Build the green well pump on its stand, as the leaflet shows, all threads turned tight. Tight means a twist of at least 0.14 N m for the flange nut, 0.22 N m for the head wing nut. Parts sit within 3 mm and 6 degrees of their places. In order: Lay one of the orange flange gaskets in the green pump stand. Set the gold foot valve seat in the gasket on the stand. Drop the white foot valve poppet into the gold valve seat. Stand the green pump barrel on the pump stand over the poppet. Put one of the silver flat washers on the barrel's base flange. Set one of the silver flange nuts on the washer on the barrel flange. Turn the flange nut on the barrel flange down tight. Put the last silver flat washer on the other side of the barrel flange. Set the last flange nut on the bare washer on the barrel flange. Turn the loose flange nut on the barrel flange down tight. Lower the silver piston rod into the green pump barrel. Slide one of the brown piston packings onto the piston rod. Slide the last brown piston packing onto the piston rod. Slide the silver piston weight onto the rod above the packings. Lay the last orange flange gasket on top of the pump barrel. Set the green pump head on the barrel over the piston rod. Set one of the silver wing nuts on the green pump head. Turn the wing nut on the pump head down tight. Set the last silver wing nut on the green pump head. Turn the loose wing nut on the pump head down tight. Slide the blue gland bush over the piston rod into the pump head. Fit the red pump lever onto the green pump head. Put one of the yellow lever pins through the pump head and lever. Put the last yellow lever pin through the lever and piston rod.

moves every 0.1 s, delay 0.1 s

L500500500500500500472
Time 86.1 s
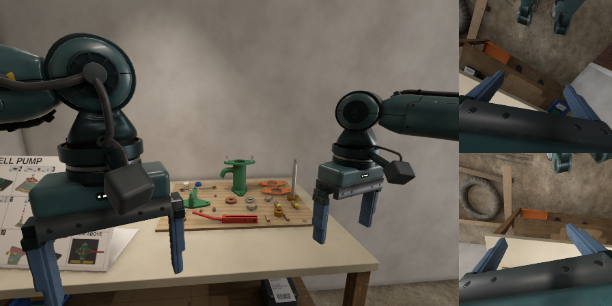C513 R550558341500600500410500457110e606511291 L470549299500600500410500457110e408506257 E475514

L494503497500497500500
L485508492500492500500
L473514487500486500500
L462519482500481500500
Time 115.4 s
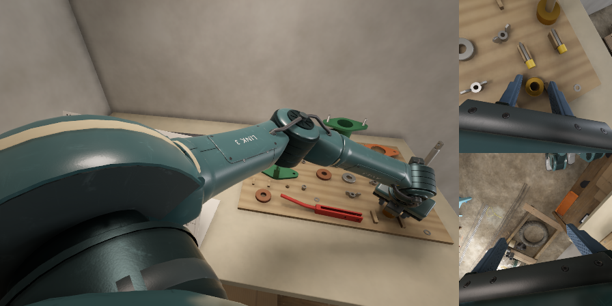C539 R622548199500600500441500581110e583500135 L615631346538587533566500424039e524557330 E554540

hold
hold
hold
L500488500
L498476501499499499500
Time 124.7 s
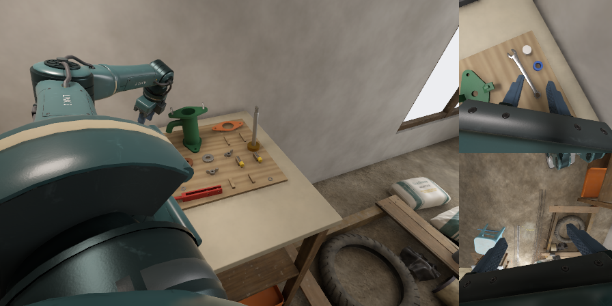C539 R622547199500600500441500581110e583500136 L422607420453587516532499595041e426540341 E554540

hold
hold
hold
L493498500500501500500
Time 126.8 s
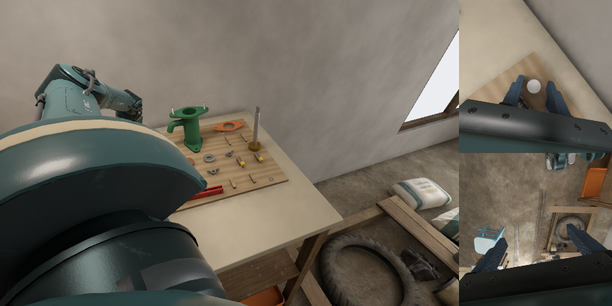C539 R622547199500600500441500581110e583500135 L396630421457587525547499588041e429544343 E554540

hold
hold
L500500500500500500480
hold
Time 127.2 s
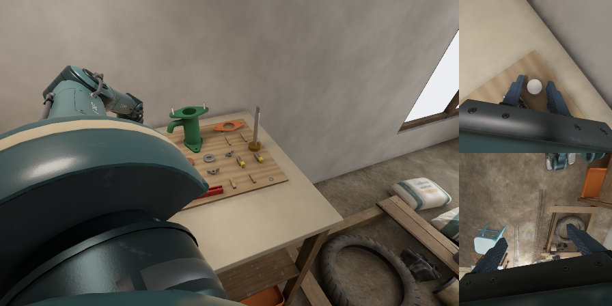C539 R622547199500600500441500581110e583500136 L396631421457587524547499588036e430544344 E554540

hold
hold
hold
hold
L500488500
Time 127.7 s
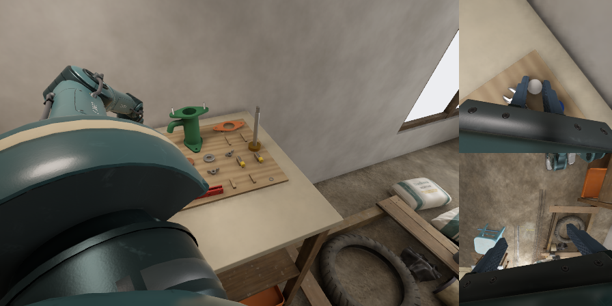C539 R622547199500600500441500581110e583500136 L396631421457587524547499588025e430544344 E554540

L497476497
L483475484500496500500
L467482471500492500500
L456486461500490500500
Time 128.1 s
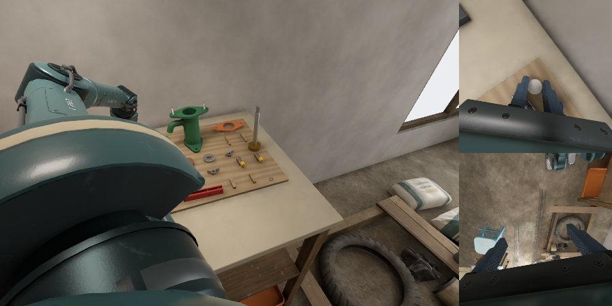C539 R622547199500600500441500581110e583500136 L390622415455587522543499590025e419540336 E554540

L452486457500489499500
L451486456500489499500
L450487456499489500500
L452487456499489500500
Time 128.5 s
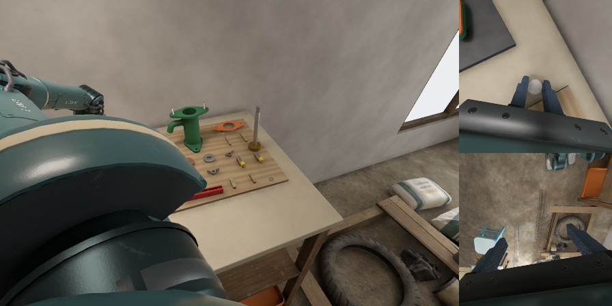C539 R622547199500600500441500581110e583500136 L369616397453587515528499596025e407534323 E554540

L451487455500489500500e481490470
L451486455500489500500e483493471
L451487456500489500500e486496474
L451489456499488500500e490498476
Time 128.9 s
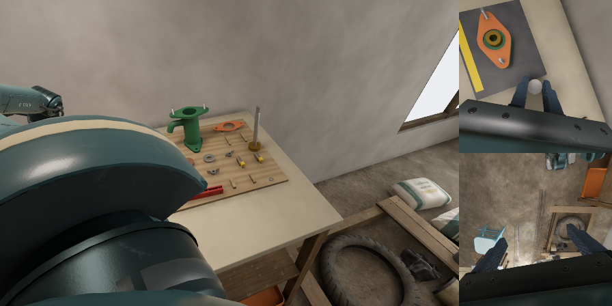C539 R622547199500600500441500581110e583500136 L349611378451587507513499599025e400530311 E554540

L451493456500489500500e490503481
L456501460500490500500e493508486
L464508467500492500500e495514490
L477515479499494500500
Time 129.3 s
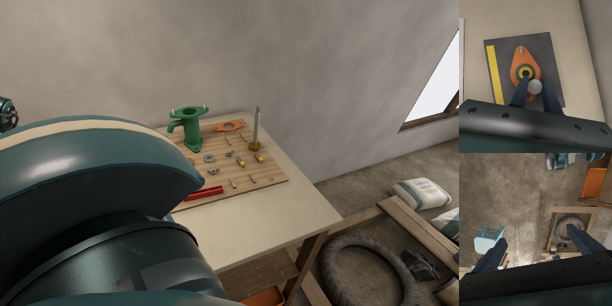C539 R622547199500600500441500581110e583500136 L331610362451587500498499600025e397534304 E554540

L489519491
L497514499
L500505501500500501500
hold
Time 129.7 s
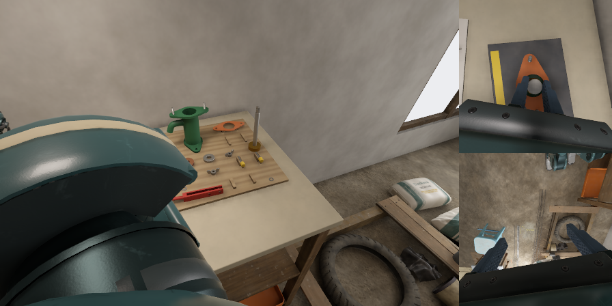C539 R622547199500600500441500581110e583500135 L328616359451587498496499600025e397538305 E554540

hold
L500500500
L499502500501500500500
L499504500
L499506500
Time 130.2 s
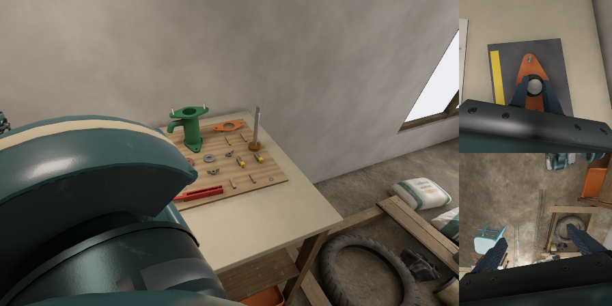C539 R622547199500600500441500581110e583500135 L328616359450587499496499600025e397539305 E554540

L500506501500501500500
L501506500
L500506500
L500506500
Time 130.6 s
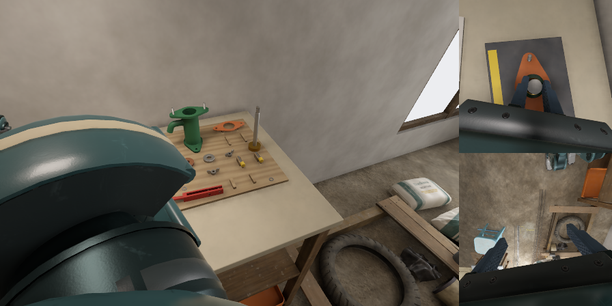C539 R622547199500600500441500581110e583500135 L328619359450587500496498600025e397540305 E554540

L500506500
L500505500
hold
L500500500
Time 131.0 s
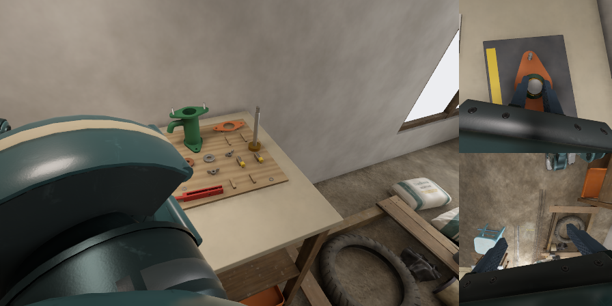C539 R622547199500600500441500581110e583500136 L328621359450587499496498600025e398542306 E554540

hold
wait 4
L500500500500500500510
hold
hold
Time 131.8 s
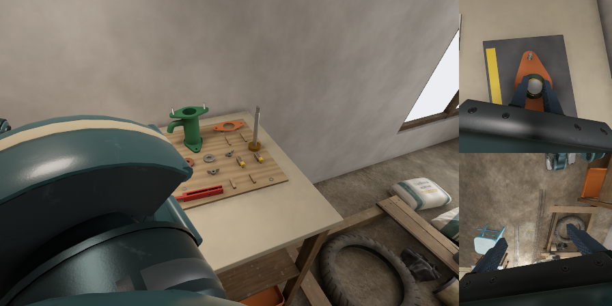C539 R622547199500600500441500581110e583500135 L328621359450587500496498600031e398542306 E554540

hold
hold
hold
L500488500
L502477501500501500540
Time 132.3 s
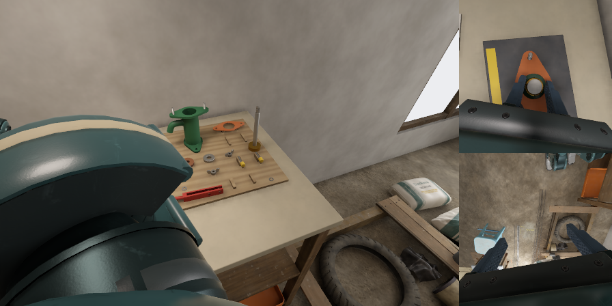C539 R622547199500600500441500581110e583500135 L328619359450587500496498600035e397540305 E554540

L515474508500509499540
L531479519500519499540
L544483526500527499540e497471485
L551486530499531499536e498479484
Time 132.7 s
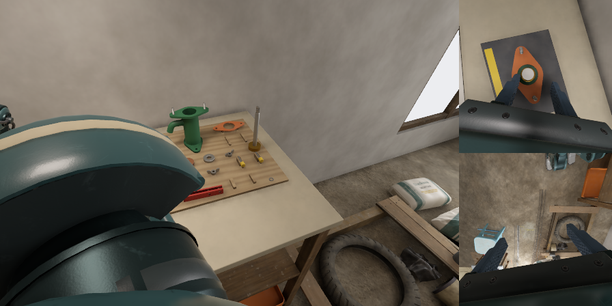C539 R622547199500600500441500581110e583500135 L339610366452587511520499598065e396528300 E554540

L553488531499533498500
L554489531499533498500
L555489531499533498500
L555489530499532498500
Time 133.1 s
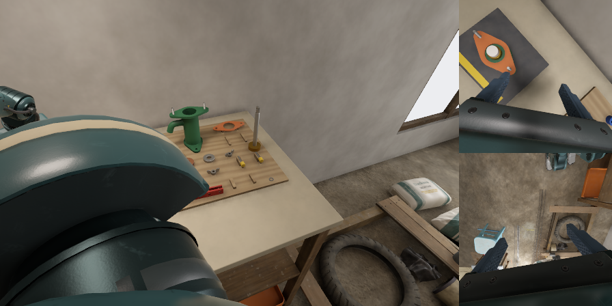C539 R622547199500600500441500581110e583500136 L362604379464588530563499578092e396522296 E554540

L555488530499533498500e499503500
L555488529499533499500
L554489529499532499500
L555489529499532499500
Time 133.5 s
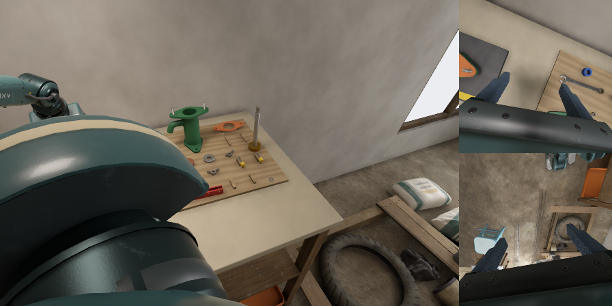C539 R622547199501600500441500581110e583500136 L385599391482589541591499541092e397523298 E554540

L555489528498532499500e503511515
L555489527498532500500e504515518
L556488527499533500500
L556488527499533500500
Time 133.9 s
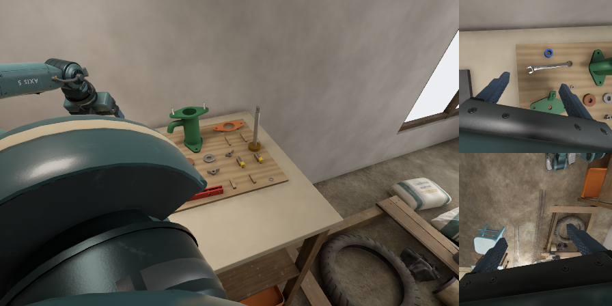C539 R622547199500600500441500581110e583500135 L408594403503590543600499495092e399528306 E554540

L554488526498533500500
L555488526498533500500
L554489526499533501500
L554489525499533501500e527514539
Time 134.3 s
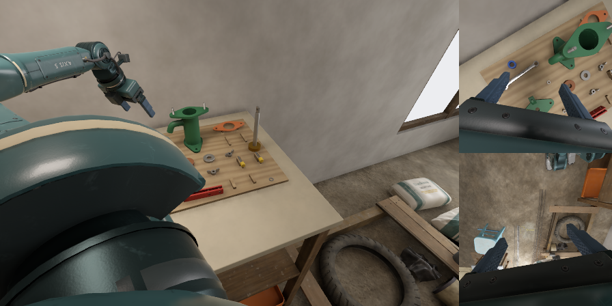C539 R622547199500600500441500581110e583500135 L431589414521591535586499450092e406532321 E554540

L555491525499533501500
L553494525499532501500
L548500522499529501500
L543503519500526501500
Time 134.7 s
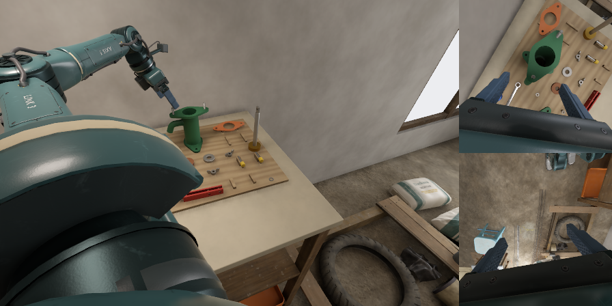C539 R622547199500600500441500581110e583500135 L453587424533592521555499417092e422537338 E554540

L533505515500521501500
L523505511500515501500
L512504506
L503501503501502500500
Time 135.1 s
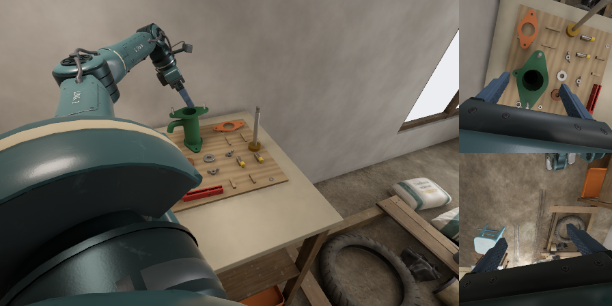C539 R622547199500600500441500581110e583500135 L463589429536592512535499406092e436540347 E554540

L499500501
hold
L500502500
L500510500
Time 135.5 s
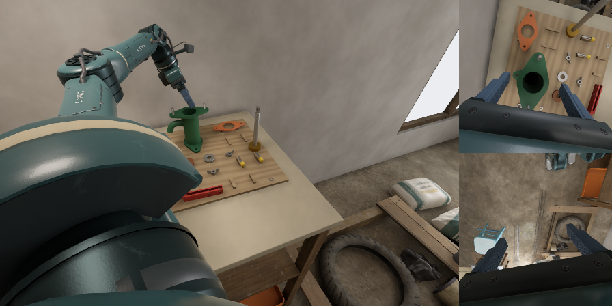C539 R622547199500600500441500581110e583500135 L463589429536592513535500406092e435540347 E554540

L500520500
L500528500
L500531500
L500527500
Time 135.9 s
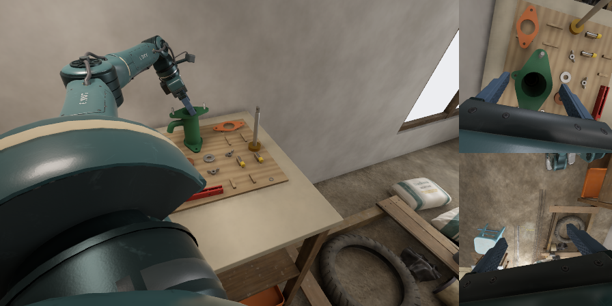C539 R622547199500600500441500581110e583500135 L463600429536592513535500406092e436542347 E554540

L500520500
L500511500500500501500
hold
L500500500
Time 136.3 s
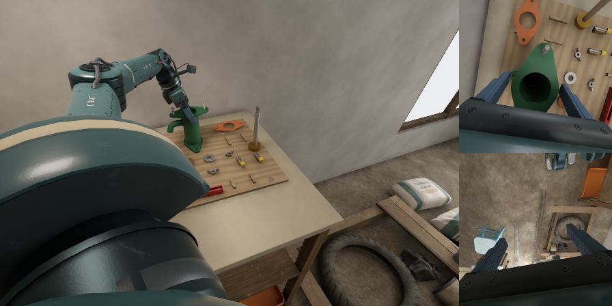C539 R622547199500600500441500581110e583500135 L463605429536593513535500406092e437544348 E554540

L499500500500500500472
hold
L500500500
hold
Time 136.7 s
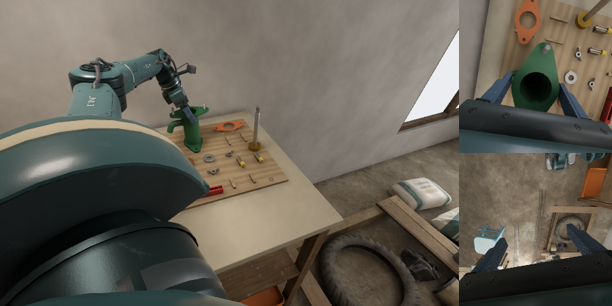C539 R622547199500600500441500581110e583500135 L463605429536593513535500406076e437544348 E554540

hold
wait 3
L500490500
L500480500
L500467502501496499500
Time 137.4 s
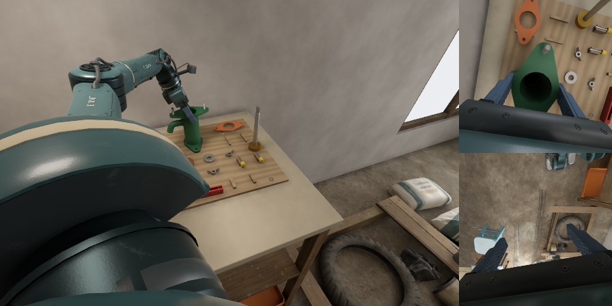C540 R622547199500600500441500581110e583500135 L463604428535593512534499406076e437543347 E554540

L500460502501491499500
L499456503501487499500
L500461505500485500500
L500466506501484499500
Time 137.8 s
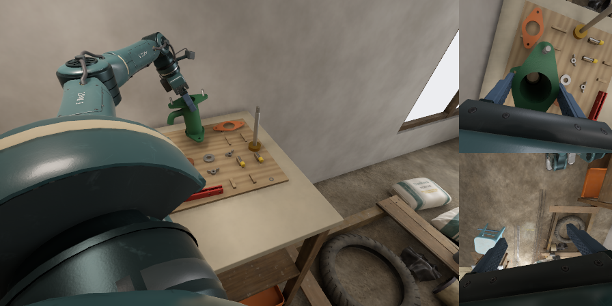C540 R622547199500600500441500581110e583500135 L463590430533593517547500412076e434540346 E554540

L501470505501484499500
L500473504501485499500
L500476503500488499500
L501483501500493499500
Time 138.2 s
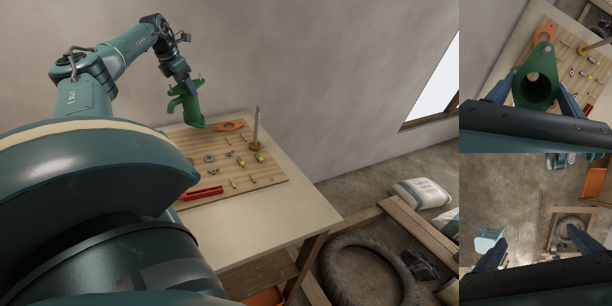C540 R622547199501600500441500581110e583500135 L463580433528593524566500425076e434538346 E554540

hold
L501495498501500500500
L500495498
hold
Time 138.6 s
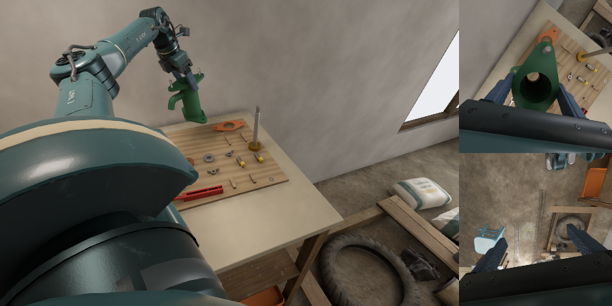C540 R622547199500600500441500581110e583500135 L463579433528593526569500427076e434538345 E554540

hold
hold
L501493497
L501492496
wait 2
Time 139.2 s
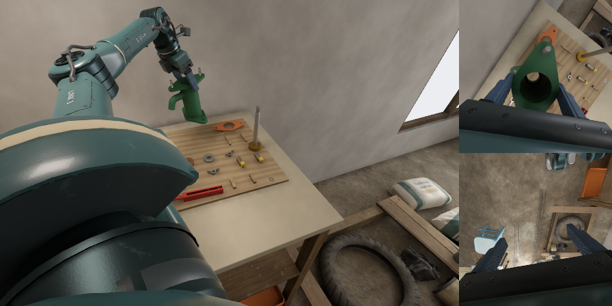C540 R622547199500600500441500581110e583500135 L463578433528593526569500427076e433538345 E554540

hold
B500500501
B501500507
B502499518
B503498530
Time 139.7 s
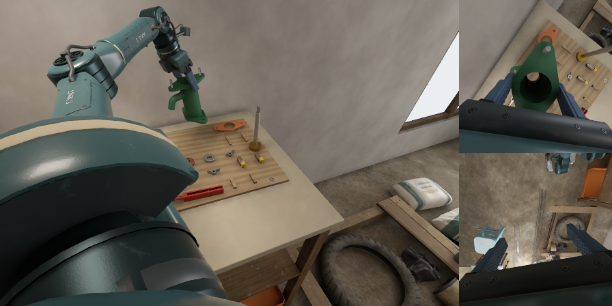C540 R622547199500600500441500581110e584500136 L464578433528592526569500427076e433538345 E554540

B503497541
L499494498 B504496551
B505496560
B507496569
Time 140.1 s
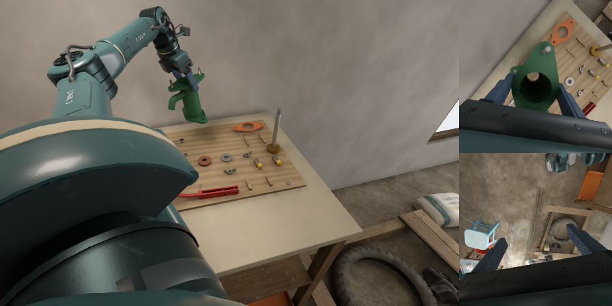C540 R622547199500600500441500581110e586500137 L463578433528593526569500427076e431538344 E554540

B507495574
B507495577
B508495581
B508495581
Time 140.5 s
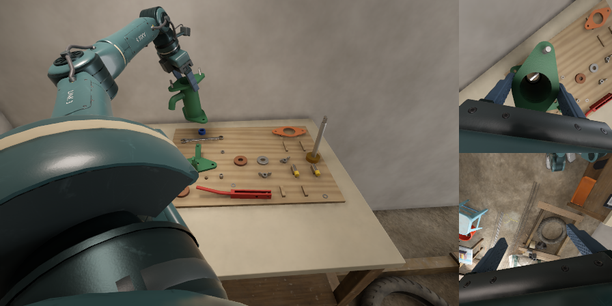C540 R622547199500600500441500581110e587500138 L463578433528593526569500427076e430538344 E554540

B508495581
B507495579
B507495575
B506496568
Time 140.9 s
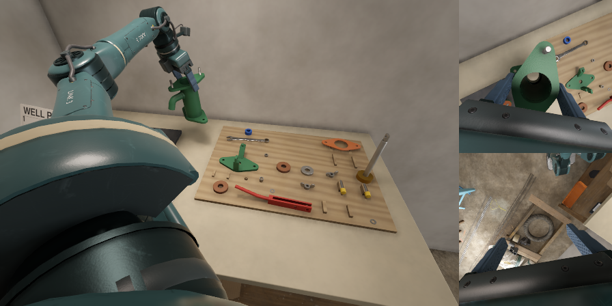C540 R622547199500600500441501581110e586500137 L463578433528593526569500427076e431538344 E554540

B506496562
B505497553
B504497542
B503498532
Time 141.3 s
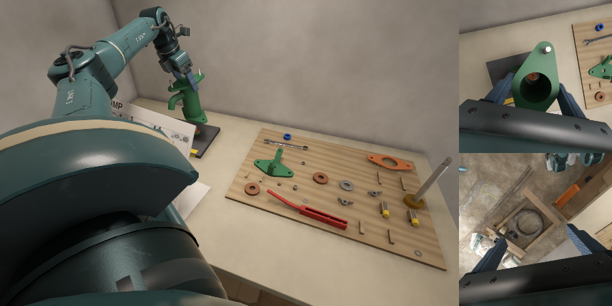C540 R622547199500600500441501581110e585500136 L463578433528593526569500427076e432538344 E554540

B502498521
hold
hold
hold
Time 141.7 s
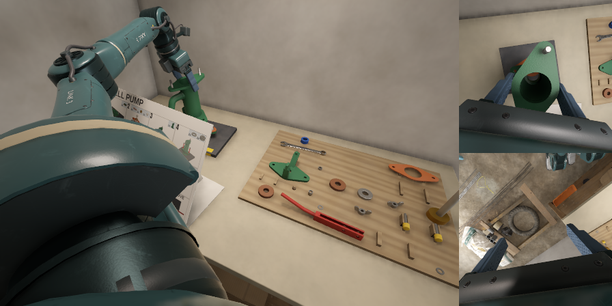C540 R622547199500600500441501581110e583500135 L463578433528593526569500427076e434538345 E554540

hold
hold
L502495501500493500500
L504496504501487500500
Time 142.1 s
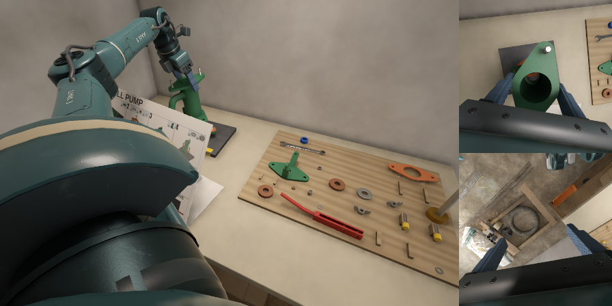C540 R622547199500600500441500581110e583500135 L463578433528593526569499428076e434538345 E554540

L507496507501484499500
L506497507501483499500
L505499506500482500500
L504502505500483500500
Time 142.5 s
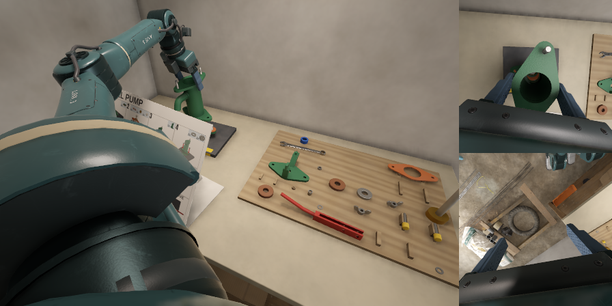C540 R622547199500600500441500581110e583500135 L466580437521592532585499447076e436539346 E554540

L503507503500489500500
L501511500
L499506498501499500500
L499498498
